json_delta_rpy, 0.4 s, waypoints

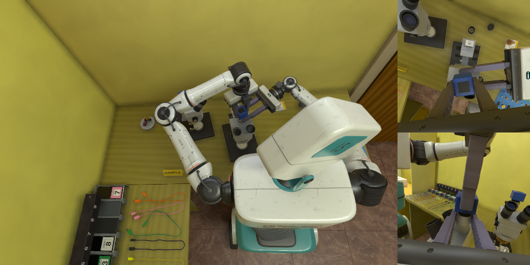R 421 115 298, -50 85 -16, 86 50 1, 36. L 418 119 343, 1 -1 -100, 49 -87 2, 45. Base. Camera -135 156 1240, 45 15 -88, 2 -99 -16

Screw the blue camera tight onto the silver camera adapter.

{"right": {"position": {"x": 0.1, "y": -0.5, "z": 0.2}, "rotation": {"roll": -0.1, "pitch": -0.3, "yaw": 0.2}, "grip": 0.25}, "left": {"position": {"x": 0.7, "y": 0.6, "z": -2.1}, "rotation": {"roll": 0.9, "pitch": 0.6, "yaw": -51.2}, "grip": 0.27}, "base": {"forward": 0.0, "left": 0.1, "turn_left": 0.0}}
